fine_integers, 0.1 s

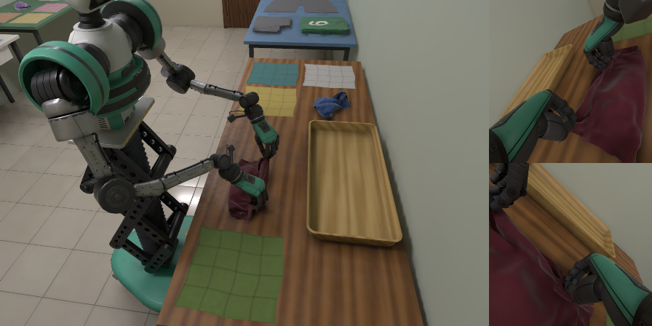R 463 -70 800, 4 0 -100, 100 4 4, 0, tips 16 48 121, 21 59 125, 4 56 124, -13 54 122, -27 55 110. L 472 128 847, 0 0 -100, -75 66 0, 0, tips 14 -47 122, 21 -55 125, 4 -56 125, -13 -51 122, -28 -53 110. Base. Camera 575 -858 1680, -14 74 -66, 99 15 -3
46339,-6977,79977,21510,22486,453,0,1581,4769,12075,2054,5948,12524,419,5593,12402,-1275,5377,12186,-2714,5525,10955,47184,12755,84666,12864,-28614,-40,0,1395,-4672,12158,2074,-5503,12475,421,-5635,12486,-1270,-5112,12177,-2752,-5335,10963,0,0,0

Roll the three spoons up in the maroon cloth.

46349,-6975,80246,21515,22486,455,0,1799,6422,11255,1996,4410,11910,448,5142,12201,-1274,5410,12182,-2702,5520,10955,47186,12759,84668,12866,-28613,-42,0,1812,-6582,11156,1979,-4123,11880,483,-4951,12156,-1271,-5104,12177,-2746,-5331,10964,1,4,1
